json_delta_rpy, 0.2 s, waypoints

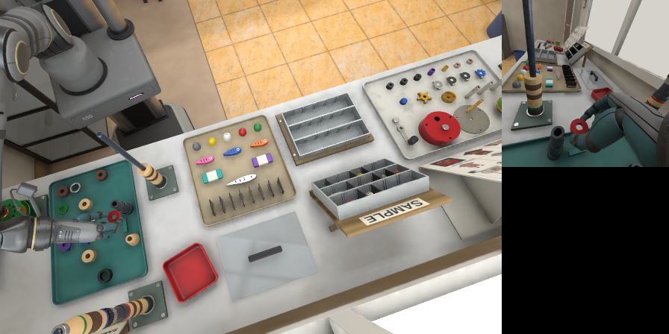R 542 -27 840, -32 38 -87, 76 65 0, 14, tips 13 19 104, 14 56 105, 5 37 58. Base. Camera 792 238 1419, -34 11 -93, 46 89 -6

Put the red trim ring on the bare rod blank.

{"arm": {"position": {"x": -12.1, "y": 20.9, "z": 69.3}, "rotation": {"roll": 0.3, "pitch": 0.4, "yaw": -5.5}, "grip": 0.00, "thumb": {"thumb_x": 0.8, "thumb_y": 10.7, "thumb_z": -2.4}, "index": {"index_x": 1.3, "index_y": -11.2, "index_z": -3.0}, "middle": {"middle_x": 0.0, "middle_y": 0.0, "middle_z": -1.0}}}
